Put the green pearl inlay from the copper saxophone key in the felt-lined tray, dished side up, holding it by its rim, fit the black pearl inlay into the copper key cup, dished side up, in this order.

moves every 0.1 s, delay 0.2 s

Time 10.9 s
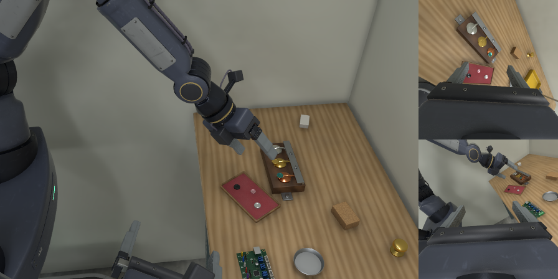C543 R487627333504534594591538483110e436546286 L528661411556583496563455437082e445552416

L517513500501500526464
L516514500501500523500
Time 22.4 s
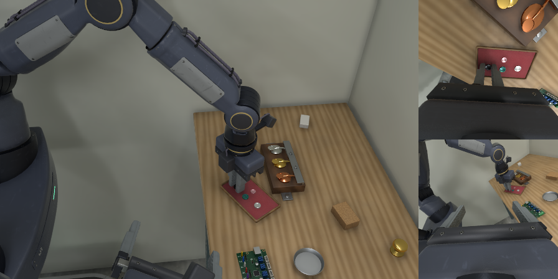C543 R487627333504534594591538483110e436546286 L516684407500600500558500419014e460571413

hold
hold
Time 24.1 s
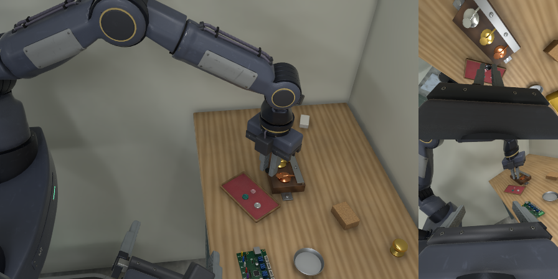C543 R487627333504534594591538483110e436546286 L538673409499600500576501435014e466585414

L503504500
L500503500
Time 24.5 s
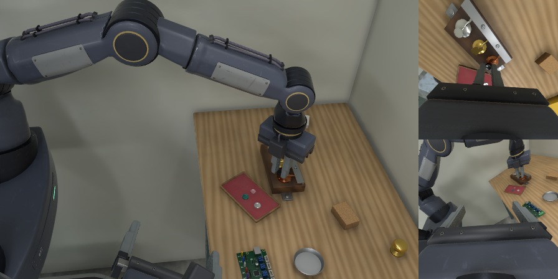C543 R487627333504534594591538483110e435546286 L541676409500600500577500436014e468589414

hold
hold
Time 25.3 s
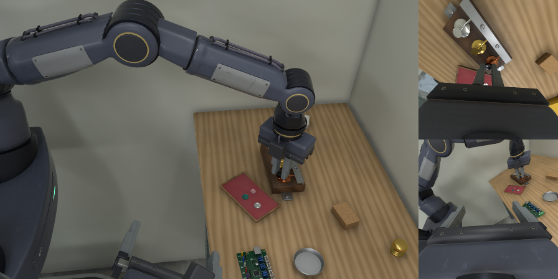C543 R487627333504534594591538483110e436546286 L541676409500600500577500436014e468589414

L499501501
L499501501
L499501501
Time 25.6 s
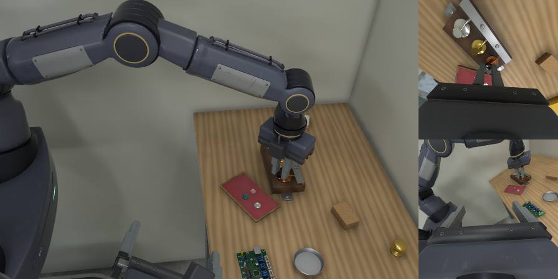C543 R487627333504534594591538483110e436546286 L541676409500600500577500436014e468589414

L499501501
L499502501
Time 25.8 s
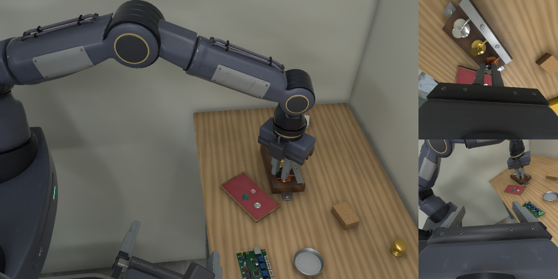C543 R487627333504534594591538483110e436546286 L541676409500600500577500436014e468589414

hold
hold
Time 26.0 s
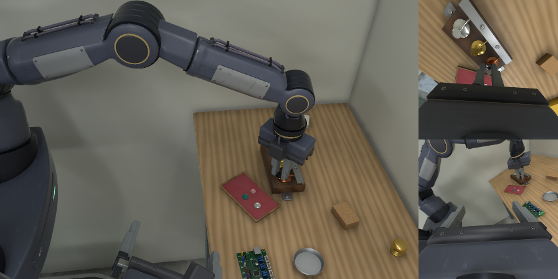C543 R487627333504534594591538483110e435546286 L541677410500600500577500436014e468589414

L499500500500500500510
L499500500500500500507
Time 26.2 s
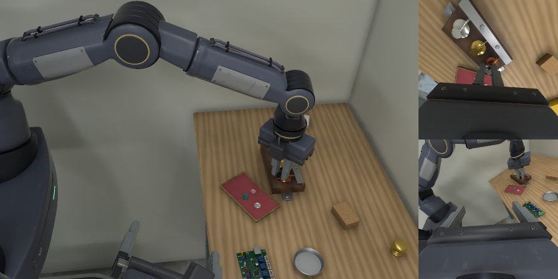C543 R487627333504534594591538483110e435546286 L541677410500600500577500436014e468589414

hold
hold
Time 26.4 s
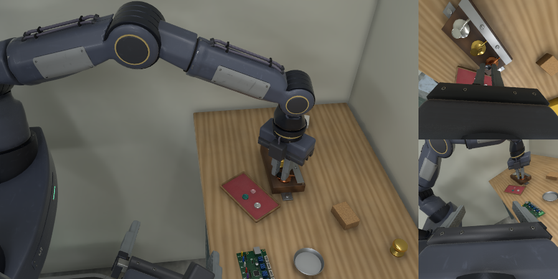C543 R487627333504534594591538483110e436546286 L541677409500600500577500436015e468590414

hold
hold
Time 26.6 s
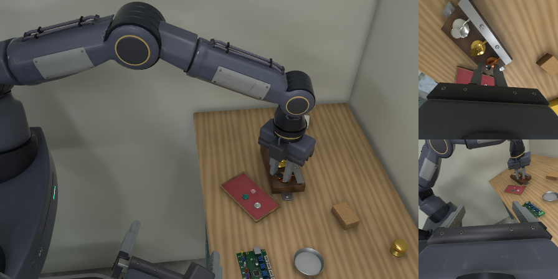C543 R487627333504534594591538483110e436546286 L541677409500600500577500436021e468590414

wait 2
L499496501500500500540
L499492501500500500540
L498487501500500499540
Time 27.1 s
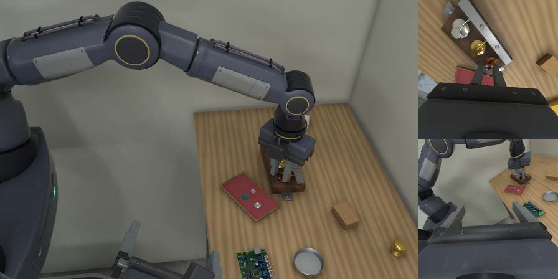C543 R487627333504534594591538483110e435546286 L541677409500600500577500436021e468590414

L495483500500500498540
L490476501500500494540
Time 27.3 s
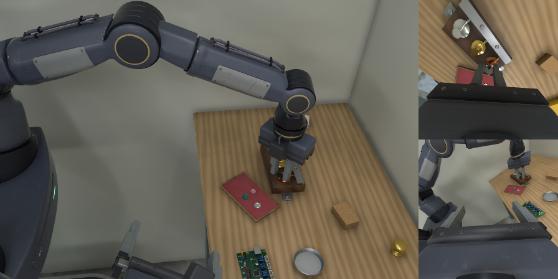C543 R487627333504534594591538483110e435546286 L541676410499600500577500436021e468589414

L485472501499500489540
L480472502499500483540
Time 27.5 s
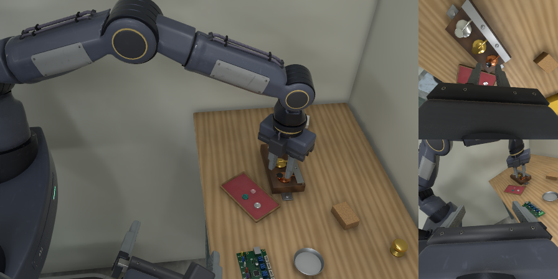C543 R487627333504534594591538483110e435546286 L541673410501600500577499436039e467586414

L477475502499500479540
L475476503499500476529
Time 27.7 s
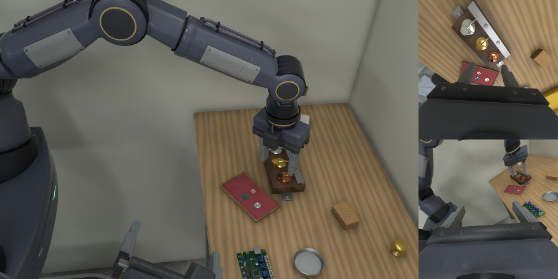C543 R487627333504534594591538483110e436546286 L538667410508600499577493436066e462575414

L473478503498500474500
L471480502498500474500
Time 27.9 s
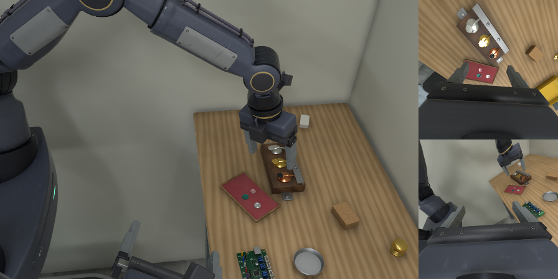C543 R487627333504534594591538483110e436546286 L534662410523597499575482437095e454562415

L468479502498500473500
L471482502499500478500
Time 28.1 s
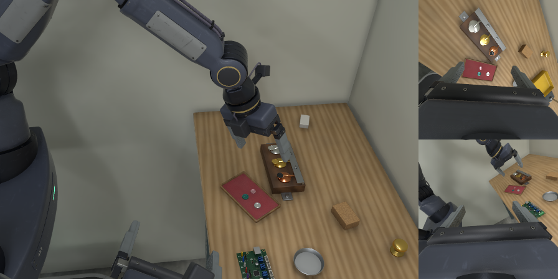C543 R487627333504534594591538483110e436546286 L529658410540592497570468437110e446553416

L477487502499500485500
L486493502500500492500
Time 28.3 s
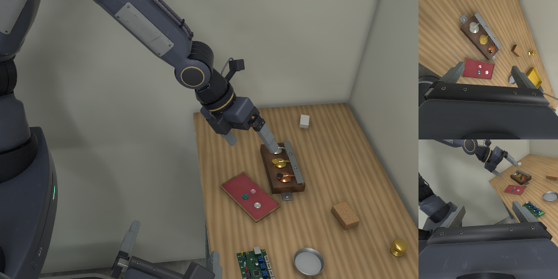C543 R487627333504534594591538483110e436546286 L523653411556583496563454437110e438546417

L492496502500499496500
L495498501
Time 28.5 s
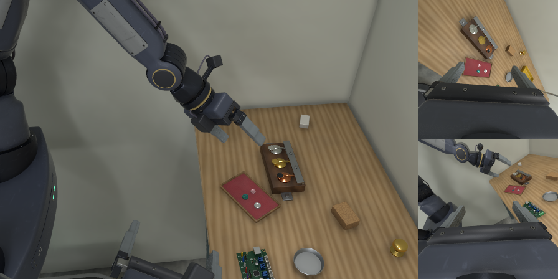C543 R487627333504534594591538483110e436546286 L518650411566575495557446438110e433543417

L496498500
hold
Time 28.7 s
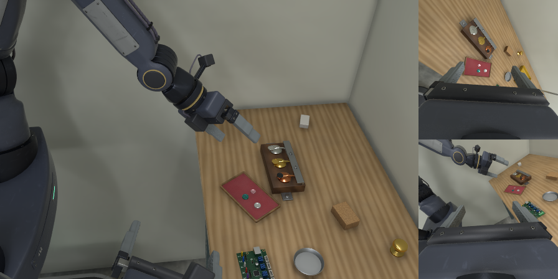C543 R487627333504534594591538483110e436546286 L516650411568573496555444438110e432542417

hold
hold
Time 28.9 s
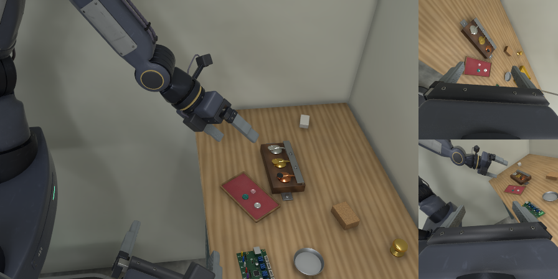C543 R487627333504534594591538483110e436546286 L515649411568573496556444438110e431541416

hold
hold
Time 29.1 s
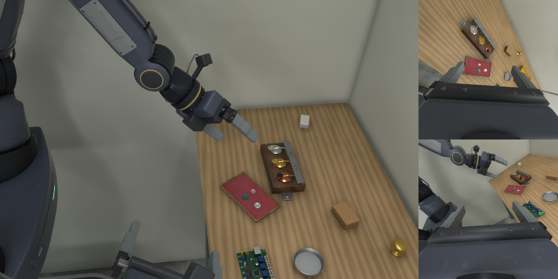C543 R487627333504534594591538483110e436546286 L515649411568573496556444438110e431541416

hold
hold
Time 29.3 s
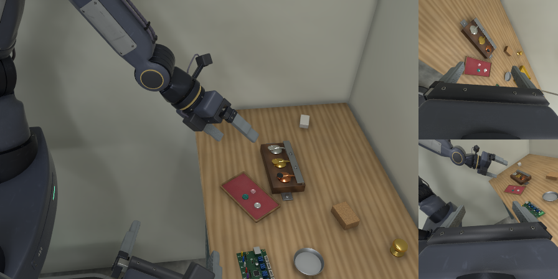C543 R487627333504534594591538483110e436546286 L515649411568573496556444438110e431541416

hold
hold
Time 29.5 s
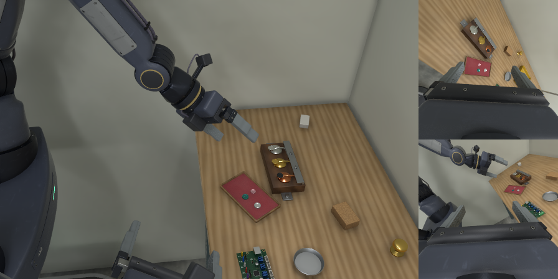C543 R487627333504534594591538483110e436546286 L515649411568573496556444438110e431541416

hold
hold
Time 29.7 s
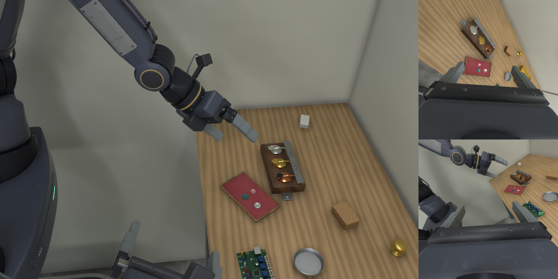C543 R487627333504534594591538483110e436546286 L515649411568573496556444438110e431541416

done
